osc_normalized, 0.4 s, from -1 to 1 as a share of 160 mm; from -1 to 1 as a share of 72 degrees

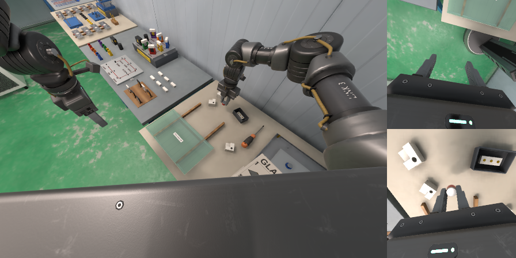R 618 -220 928, 0 0 -100, -74 -67 0, 23. L 391 302 1151, 0 0 -100, -79 -62 0, 70. Base. Camera 116 -4 1508, 49 -3 -87, -6 -100 0

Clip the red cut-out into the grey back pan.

[0.000, -0.004, 0.002, 0.000, 0.000, 0.000, 0.99, 0.000, 0.000, 0.000, 0.000, 0.000, 0.000, -0.27, -0.001, 0.000, -0.004]
